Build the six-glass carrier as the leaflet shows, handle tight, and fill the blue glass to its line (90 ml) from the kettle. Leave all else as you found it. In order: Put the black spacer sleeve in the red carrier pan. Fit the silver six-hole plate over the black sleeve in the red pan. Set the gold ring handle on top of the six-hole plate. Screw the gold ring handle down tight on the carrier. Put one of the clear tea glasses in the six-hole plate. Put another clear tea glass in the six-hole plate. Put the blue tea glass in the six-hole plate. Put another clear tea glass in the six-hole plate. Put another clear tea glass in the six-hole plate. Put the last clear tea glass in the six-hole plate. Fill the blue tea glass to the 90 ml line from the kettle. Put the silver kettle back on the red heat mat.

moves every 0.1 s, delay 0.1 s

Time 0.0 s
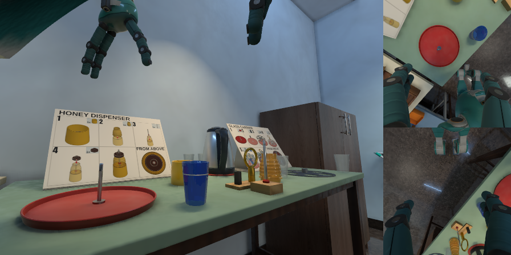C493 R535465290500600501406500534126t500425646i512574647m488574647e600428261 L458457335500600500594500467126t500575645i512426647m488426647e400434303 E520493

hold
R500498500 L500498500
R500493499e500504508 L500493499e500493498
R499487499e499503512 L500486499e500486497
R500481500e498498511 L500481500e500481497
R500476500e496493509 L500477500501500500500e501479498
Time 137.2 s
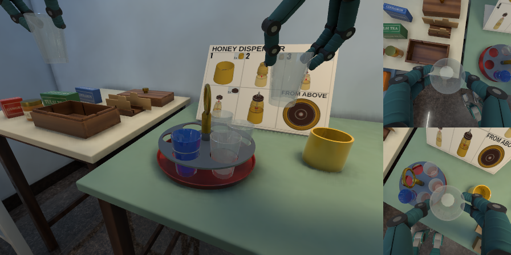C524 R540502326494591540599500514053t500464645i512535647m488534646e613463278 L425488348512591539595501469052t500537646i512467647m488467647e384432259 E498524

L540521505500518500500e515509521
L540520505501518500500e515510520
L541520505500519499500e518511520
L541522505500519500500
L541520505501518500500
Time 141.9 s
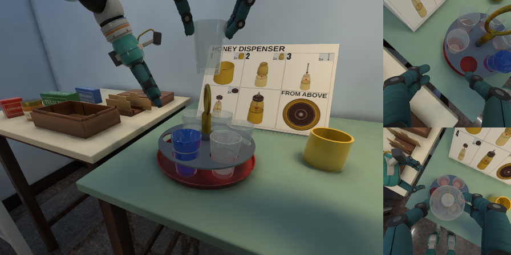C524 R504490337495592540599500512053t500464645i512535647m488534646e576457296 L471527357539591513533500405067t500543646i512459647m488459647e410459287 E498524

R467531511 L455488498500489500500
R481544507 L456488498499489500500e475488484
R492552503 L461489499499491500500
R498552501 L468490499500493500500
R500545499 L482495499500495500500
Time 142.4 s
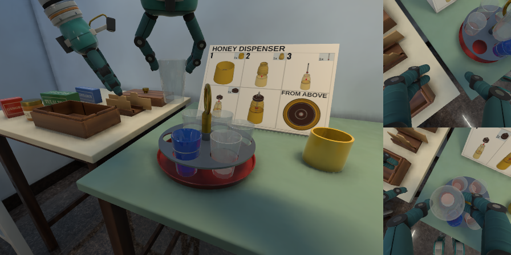C524 R488509342495591540599500512053t500464645i512535647m488534646e562466299 L447520356535591521551500414067t500543646i512459647m488459647e395453278 E498524

R501536499 L494499500
R501521500
R500507500500501500500
R500500499
hold
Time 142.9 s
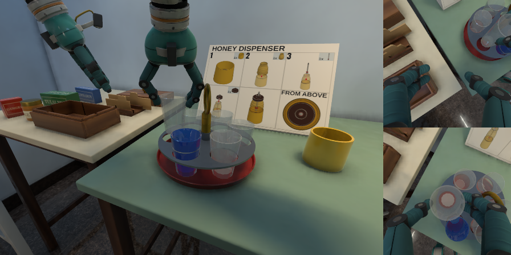C524 R488525342495591541599500512053t500464645i512535647m488534646e562475298 L442519356534591522555500416067t500543646i512459647m488458647e392452275 E498524

hold
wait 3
L501500500
hold
L500500500
hold
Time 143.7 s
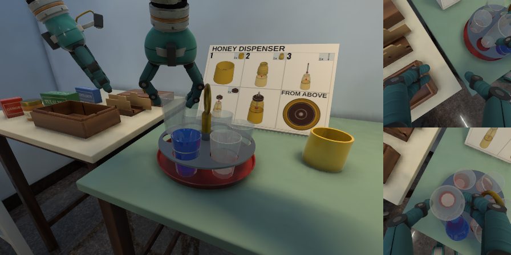C524 R488525342496591540599500511053t500464645i512535647m488534646e562475298 L442519356534591522555500416067t500543646i512459647m488458647e392452276 E498524

R499504501
R498511501
R498518501
R499521501
R499521500
R500520499
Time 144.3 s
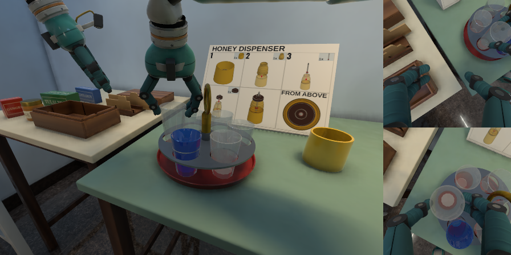C524 R488532343496591540599500511053t500464645i512535647m488534646e562478298 L442519356534591522555500416067t500543646i512459647m488458647e392452276 E498524

R500517500
R500513500
R500509500t500505500i500496500m500497500
Rt500499500i500499500m500499500
Rt500498500i500502500m500502500
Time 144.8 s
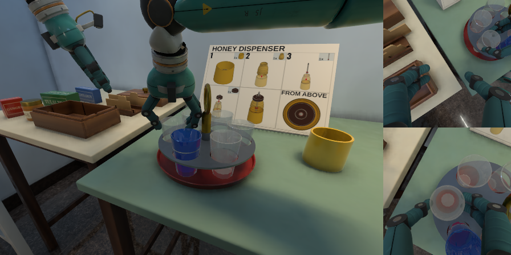C524 R488540343496591540599500512053t500464645i512535647m488534647e561483297 L442519356534591522555500416067t500543646i512459647m488458647e392452276 E498524

Rt500497500i500503500m500503500
Rt500497500i500504500m500504500
Rt500495500i500505500m500506500
Rt500497500
Rt500498500
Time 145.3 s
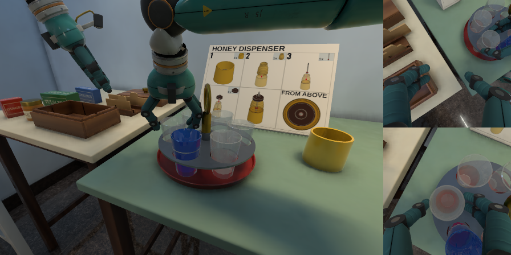C524 R488540343496591540599500512065t500458646i512540647m488540647e561483297 L442519356534591522555500416067t500543646i512459647m488458647e392452276 E498524

hold
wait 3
R500488500
R500475500
R500464500
R500458500
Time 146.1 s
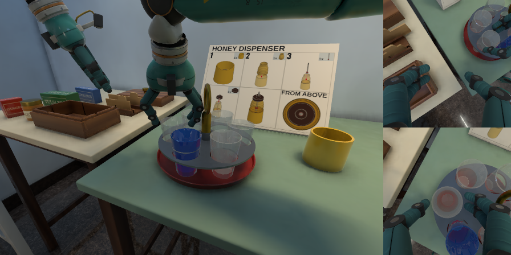C524 R488533342495591541599500512066t500458646i512541647m488541647e562478298 L442519356534591522555500416067t500543646i512459647m488458647e392452276 E498524

R501452500
R503450500
R511454500501498499500
R520462500503495498500
R528475499506492495500
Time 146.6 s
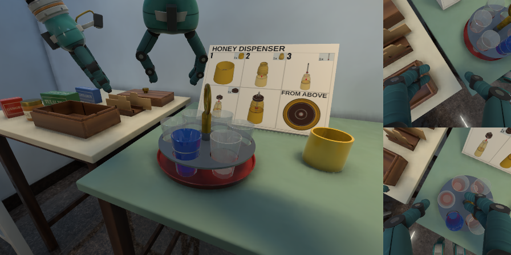C524 R490510342495591541599499513066t500458646i512541647m488541647e564466299 L442519356534591522555500416067t500543646i512459647m488458647e392452276 E498524

R533486498509488493500
R538494498510486493500
R542500499510487493500
R543504499510487492500
R541506499510487492500
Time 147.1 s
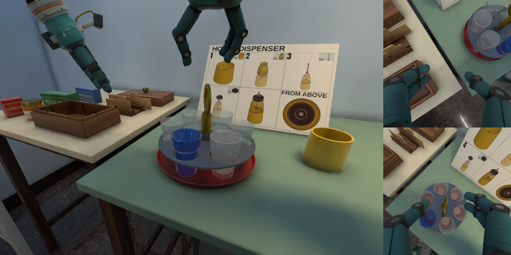C524 R509502342495584555593485532066t500458646i512541647m488541647e584462295 L442519356534591522555500416067t500543646i512459647m488458647e392452276 E498524

R540512498510487493500
R540519498509488494500
R539529498508489494500
R536535499508490494500
R530534499507491495500
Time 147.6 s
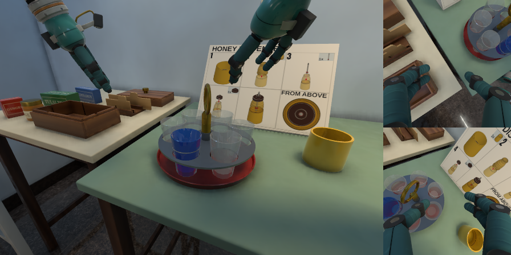C524 R530511342491573567581466548066t500458646i512541647m488541647e607465282 L442519356534591522555500416067t500543646i512459647m488458647e392452276 E498524

R523528499505493497500
R513516499503496498500
R504505500
hold
hold
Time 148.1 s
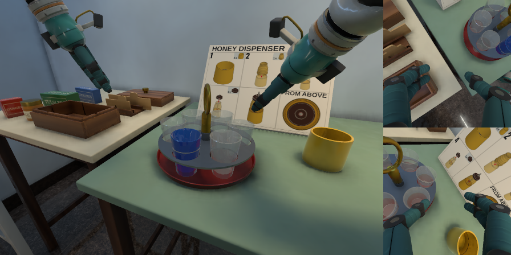C524 R541522341488568572573457553066t500458646i512541647m488541647e617470274 L442519356534591522555500416067t500543646i512459647m488458647e392452276 E498524

B499500499
B490501496
B475503490
B461506484
B455507481
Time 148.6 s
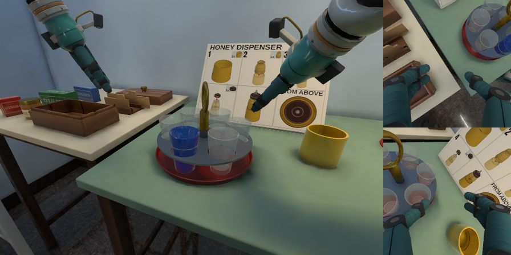C524 R540523341488569572573457553066t500458646i512541647m488541647e617469270 L442519355534591522555499416067t500543646i512459647m488458647e393452273 E498524

B457506482
B467505487
B484502493
hold
hold
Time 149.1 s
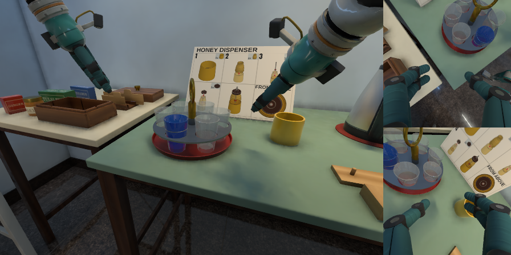C524 R541522341488568572573457553066t500458646i512541647m488541647e617470275 L442518356534591523555500416067t500543646i512459647m488458647e392452277 E498524

hold
hold
hold
hold
hold
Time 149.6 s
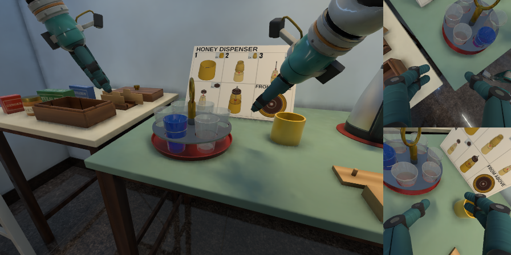C524 R541522341488568572573457553066t500458646i512541647m488541647e617470275 L442519356534591522555500416067t500543646i512459647m488458647e392452276 E498524

R513491494503495498500t500505500i500495500m500495500
R527481487507491495500
R535476483510488493500t500505500i500495500m500495500
R538474482511486493500t500501500i500499500m500499500
R539474482510486493500t500507499i500495499m500495499
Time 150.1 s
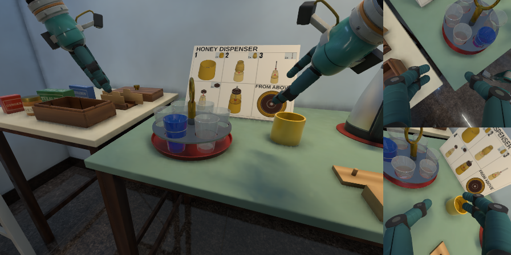C524 R552514336482561577561445557057t500462646i512536647m488537647e629459256 L442519356534591522555500416067t500543646i512459647m488458647e392452276 E498524

R539473482510486493500t500502500i500498500m500497500
R540473482511486492500t500507499i500495499m500495499
R540474483511487493500t500499500i500500501m500500501
R535481487509488494500
R530487491508489494500i500501500
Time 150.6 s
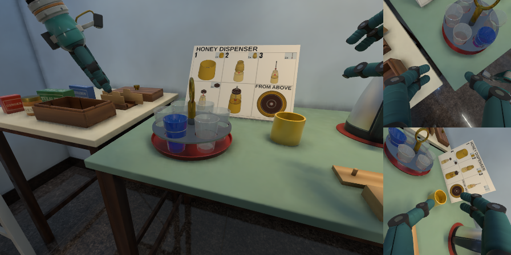C524 R572500327471549582539428557048t500467645i512533646m488533646e635443229 L442519356535591522555500416067t500543646i512459647m488458647e392452276 E498524

R530492494507490494500
R532498498507490495500
R533504501507490495500
R535511504508490495500
R540520509508489494500e504514506
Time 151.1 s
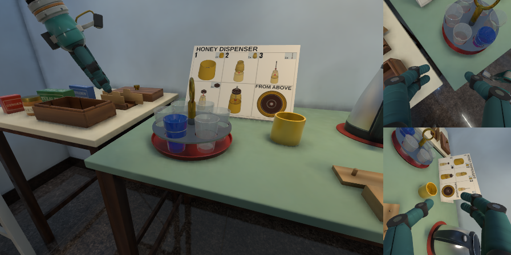C524 R591498325458541581518416551052t500465645i512534646m488534647e636445213 L442519356534591522555500416067t500543646i512459647m488458647e392452276 E498524

R543526513509488494500e503507522
R546529514509488494500e501502534
R546527515510488493500
R546529515510488493500
R544527515509489493500e495517551
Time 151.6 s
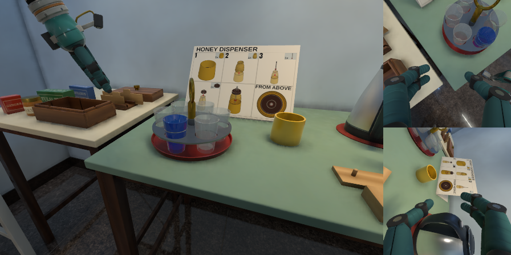C524 R612511331446534577500408540052t500465645i512534646m488534647e637447226 L442519356534591522555500416067t500543646i512459647m488458647e392452276 E498524

R540524514508490494500e494526546
R537523512508491495500e491534544
R531518510507493495500
R524515508505494496500
R522510508505495497500
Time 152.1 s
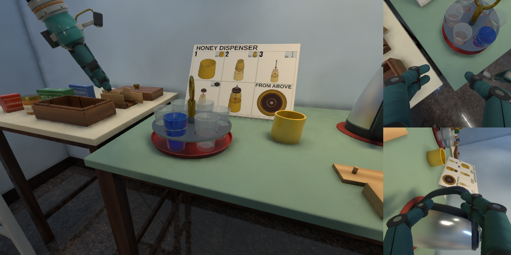C524 R632523338435529570483405525052t500465645i512534646m488534647e632460252 L442518356534591522555500416067t500543646i512459647m488458647e392452276 E498524

R515511505504496498500
R507505503
hold
hold
hold
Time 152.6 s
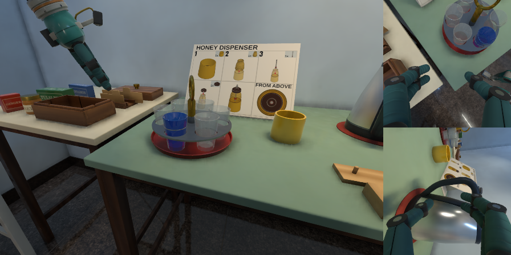C524 R639526341431527567480404518052t500465645i512534646m488534647e629474259 L442518356534591522555500416067t500543646i512459647m488458647e392452276 E498524

hold
hold
R501500500
hold
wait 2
R495502508
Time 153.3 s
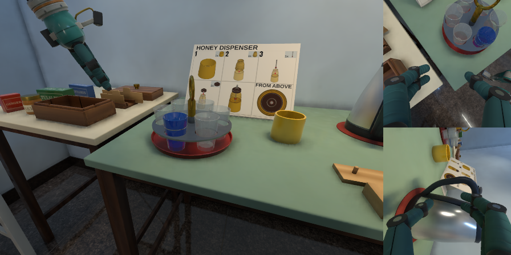C524 R639526341432527568480404518052t500465645i512534646m488534647e629474259 L442518356534591522555500416067t500543646i512459647m488458647e392452276 E498524

R490504515
R486506518
R486506517
R485506516
R485506515
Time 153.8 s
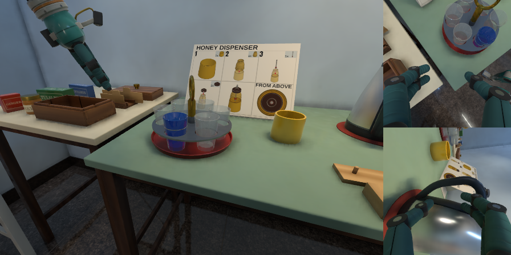C524 R633529348432527568479404518052t500465645i512534646m488534647e625477264 L442518356534591522555500416067t500543646i512459647m488458647e392452276 E498524

R486505513
R489504511
R491504510e492505505
R492504508t500496500i500505500m500504499
R496502504t500486500i500513500m500512499
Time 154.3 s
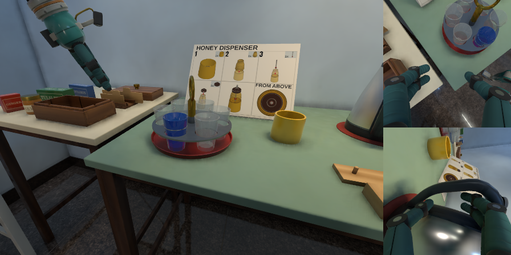C524 R627531354432527568479404518052t500465645i512534646m488534647e623479267 L442518356534591522555500416067t500543646i512459647m488458647e392452276 E498524

R498503502t500478500i500524500m500520500
R499503501t500466499i500533498m500525500
Rt500465497i500533496m500522499
R497502499t500465495i500532494m500519498
R497502500t500464493i500531492m500518497
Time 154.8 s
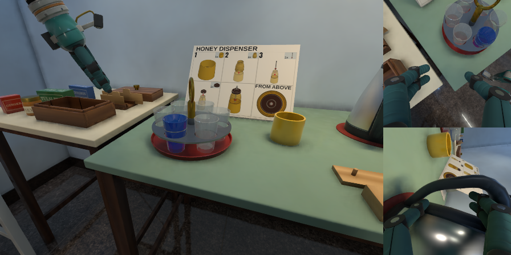C524 R627533356432527568479404517079t500456647i512551649m488553648e621482267 L442519356534591522555500416067t500543646i512459647m488458647e392452276 E498524

Rt500462492i500531491m500518496
R497502501t500459491i500530489m500517495
R497502501t500457490i500529488m500517494
R497502501t500455489i500529487m500517494
R497502502t500454487i500529486m500517493
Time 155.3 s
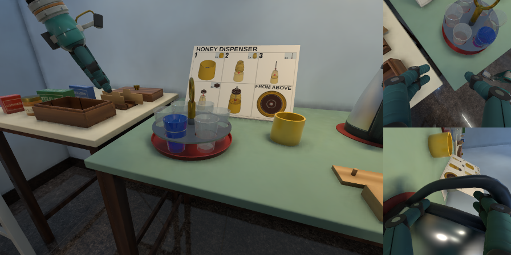C524 R627533356432528568478404518085t500458647i512560650m488560649e620484268 L442519356534591522555500416067t500543646i512459647m488458647e392452276 E498524

R497502502t500452487i500530486m500517493
Rt500450486i500530486m500517493
Ri500531485m500518492
hold
Ri500532484m500519492
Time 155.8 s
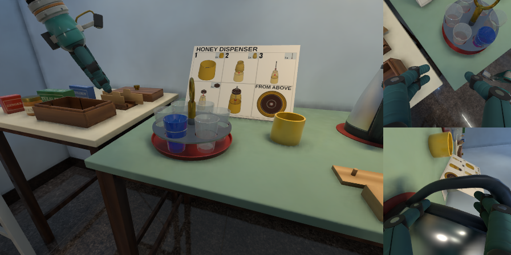C524 R627534356432528568478404518085t500458645i512560649m488561648e620485268 L442519356534591522555500416067t500543646i512459647m488458647e392452276 E498524

Ri500533484m500520492
R498499501i500534484m500521492 L503499503499499501500t500506500i500493500m500494500
R498492501i500534483 L513495509498494502500t500514500i500485500m500486500
R497484501i500535483m500521492 L523492515497489504500t500521500i500478500m500478500
R496477499i500536482m500522491 L529489518495486506500t500526499i500474499m500474499
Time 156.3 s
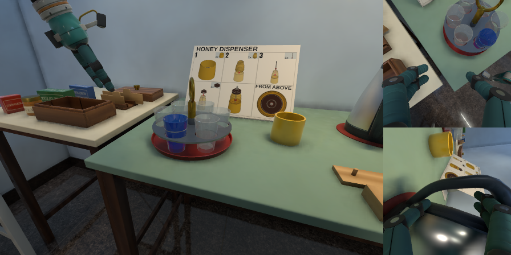C524 R626533356432528568478404519084t500459645i512559648m488560647e621481268 L446517358531592522560499420085t500552646i512450647m488450647e398451279 E498524

R492472496501498500500i500538482m500524491 L530488519495485507500t500520499i500484500m500484500
R481469491502496498500i500539481 L527490517496486506500t500511499i500488499m500489499
R468471485503494498500i500540481m500525490 L521493512497489504500t500504500m500495500
R462471482503493498500m500525490 L510497506498494502500
R461471481503493497500m500526489 L502499501
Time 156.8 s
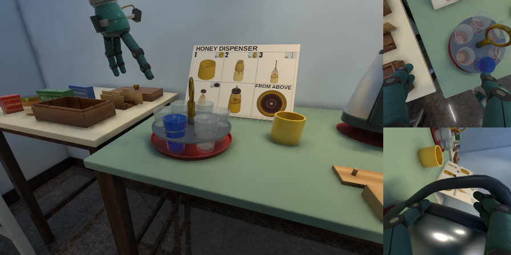C524 R617522352428528564481404520084t500458645i512558648m488561648e626465262 L458513367517596520576500435126t500575645i512426646m488427646e416449287 E498524

R461470481504493497500i500540480
R460471481504493497500i500540480m500526489
R460472481503493498500i500541480m500527488
R460473481503493498500
R459476481504492498500m500527488
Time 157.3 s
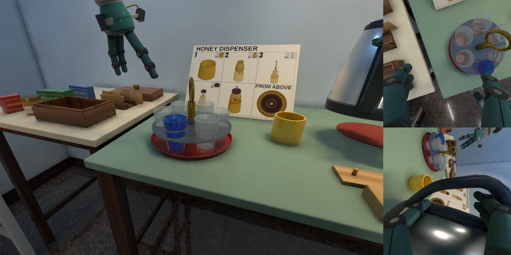C524 R596509342421528555479404518085t500458645i512559648m488561648e631450249 L459513367517597520577500437126t500575646i512426646m488426647e418449288 E498524

R457480480504492498500i500540479m500528487
R456486479503492498500
R456490479503492497500m500528487
R456494479504492498500e499495498
R456496479504492498500m500529486
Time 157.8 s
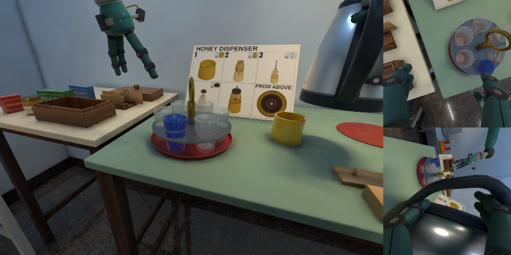C524 R573501331414528543476404514085t500459645i512560648m488562648e633447242 L459513367517597520577500437126t500575646i512426646m488426647e418449288 E498524

R455497479503492498500
R455497478503492498500i500540479
R455497478503492498500m500530486
R456496478504493498500
R456497478504493499500
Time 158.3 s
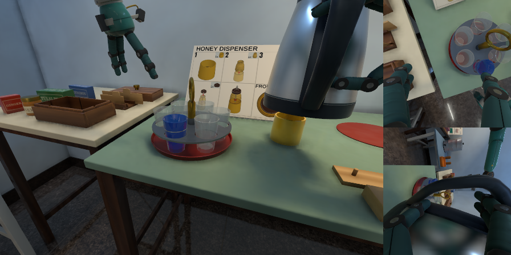C524 R548501319409528530475404511085t500459645i512560648m488562647e631445246 L459513367517597520577500437126t500575646i512426646m488426647e418449288 E498524

R456497478504492499500m500531485e492496516
R455497478503492498500e490498520
R455496479504492498500e490500520
R456496478504492499500e489502522
R456498478504492499500i500540479m500532484e487504524
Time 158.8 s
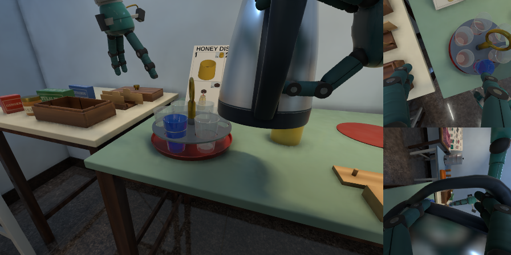C524 R523501307405527518473404507085t500459645i512560648m488562647e627445256 L459512367517597520577500437126t500575646i512426646m488426647e418449288 E498524

R456497479504492499500
R456498479503492499500
R456495479504493500500i500540479m500532484
R458495479504493500500
R464494482501493500500
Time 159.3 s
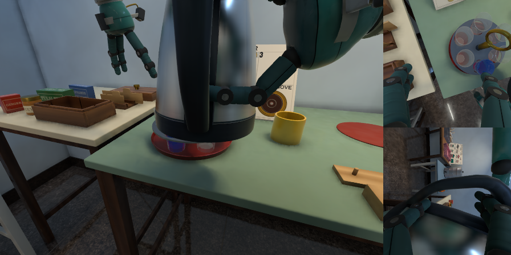C524 R496501294404527503473404503085t500459645i512561648m488563647e615452274 L459512367517597520577500437126t500575646i512426646m488426647e418449288 E498524

R472492487498494500500m500533483
R483491493495497500500
R493491498493499500500
R499491501492500500500
R500491502492501500500m500533483
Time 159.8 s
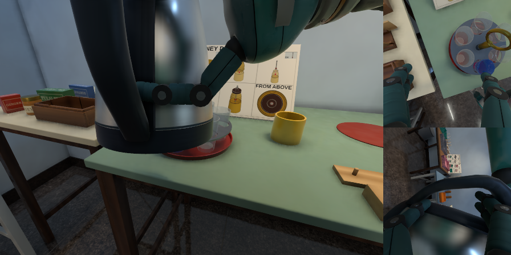C524 R485499289404526492473405514086t500459645i512562648m488563647e607450281 L459512367517597520577500437126t500575646i512426646m488426647e418449288 E498524

R500491502492501501500
R501492504491500501500
R501494504491500500500i500538480m500533483
R501496505492500500500
R501497506492500501500e493491502
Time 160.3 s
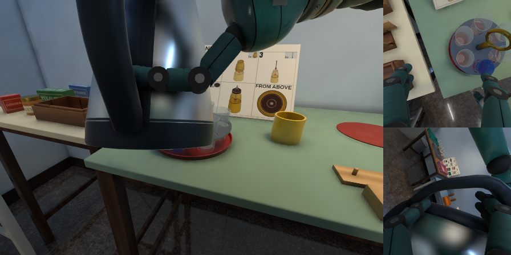C524 R485496290404523486474411538086t500460645i512562648m488563647e602443282 L459512367517597520577500437126t500575646i512426646m488426647e418449288 E498524

R501497507491500501500m500533483
R500498506491500500500
R500500507491500500500i500537480
R501501507491500500500m500533483
R501503508490500501500
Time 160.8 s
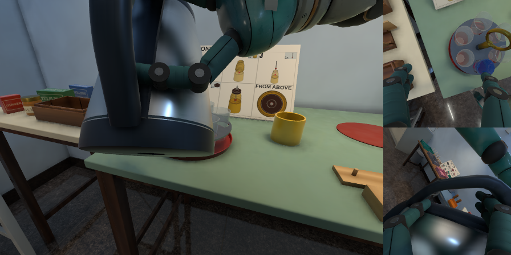C524 R485497294404519482474421556086t500460645i512562648m488564647e598442284 L459513367517597520577500437126t500575646i512426646m488426647e419449288 E498524

R501507509490500501500i500536481
R501509510490500501500
R501511511490500500500
R501511511490500500500i500535481
R500509509492500501500
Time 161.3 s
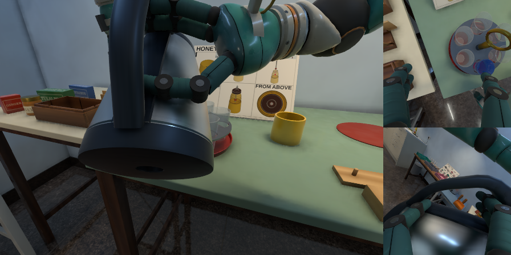C524 R486502299403513478474436573086t500460645i512563648m488565647e593446288 L459513367517597520577500437126t500575646i512426646m488426647e418449288 E498524

R500505506495501501500
R500501503498501500500m500531484
Ri500534482
Rm500530484
hold
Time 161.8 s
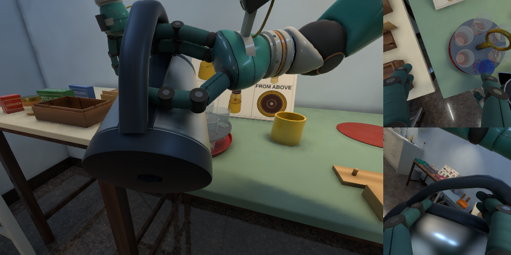C524 R486506302403510477475444579087t500461645i512563647m488566647e591449290 L459513367517597520577500437126t500575646i512426646m488426647e418449288 E498524

Rm500529485
hold
Rm500529485 L500499499
hold
Rm500528486
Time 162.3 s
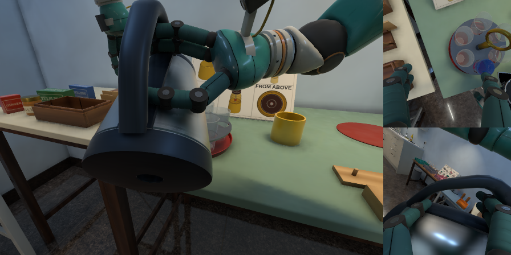C524 R486506302403511477475444579086t500461645i512563647m488565647e591449290 L459513367517597520577500437126t500575646i512426646m488426647e418449288 E498524

hold
hold
Rm500527486
hold
hold
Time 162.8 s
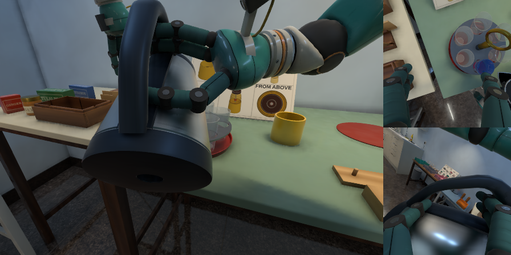C524 R486506302403511477475444579086t500461645i512563647m488565647e591449290 L459513367517597520577500437126t500575646i512426646m488426647e418449288 E498524

hold
Ri500534482
Rm500527487
hold
Ri500534482
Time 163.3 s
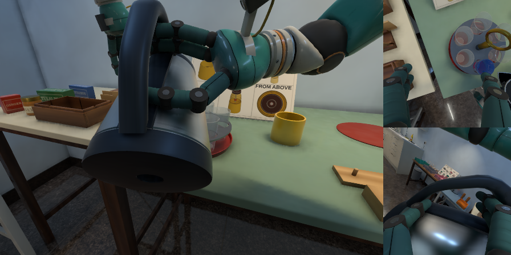C524 R486506302403511477475444579086t500461645i512563647m488565647e591449290 L459513367517597520577500437126t500575646i512426646m488426647e418449288 E498524

hold
Rm500526487
hold
hold
hold
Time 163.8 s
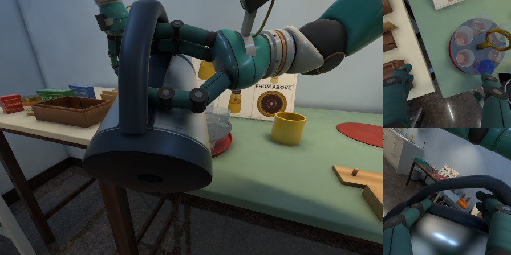C524 R486506302403511477475444579086t500461645i512562647m488564647e591449290 L459513367517597520577500437126t500575646i512426646m488426647e418449288 E498524

Ri500535482m500526488
hold
hold
hold
hold
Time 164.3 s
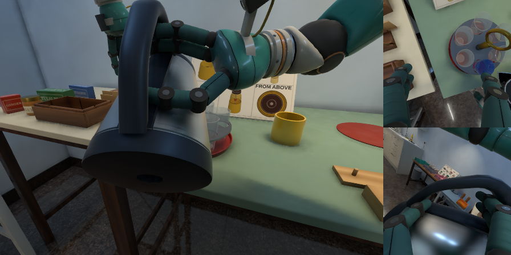C524 R486506302403511477475444579086t500461645i512562647m488565647e591449290 L459513367517597520577500437126t500575646i512426646m488426647e418449288 E498524

Rm500525488
Ri500536481
hold
hold
hold
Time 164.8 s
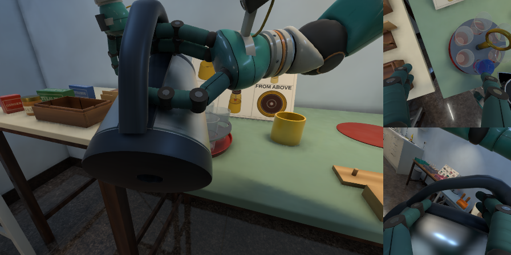C524 R486506302403511477475444579086t500461645i512562647m488565647e591449290 L459513367517597520577500437126t500575646i512426646m488426647e418449288 E498524

hold
Rm500524489
hold
R501498499i500537481
R501499499499500500500
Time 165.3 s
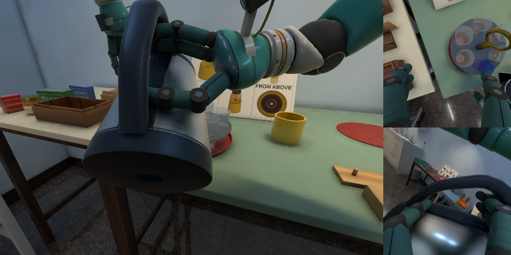C524 R486506302403511477475444579086t500461645i512562647m488565647e591449290 L459513367517597520577500437126t500575646i512426646m488426647e418449288 E498524

R502500499496500500500
R501499501495500500500
R501498502496500500500m500523490
R500497502
Rm500522490
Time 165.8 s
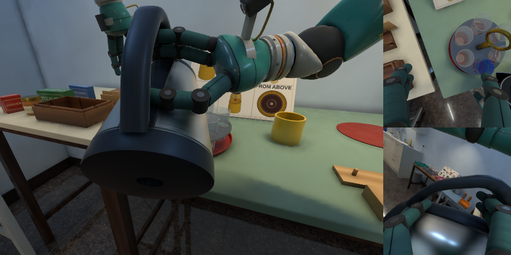C524 R486507303403509476475451583087t500461645i512563647m488565647e590450291 L459513367517597520577500437126t500575646i512426646m488426647e418449288 E498524

hold
Ri500535481m500521490
hold
Rm500521490
hold
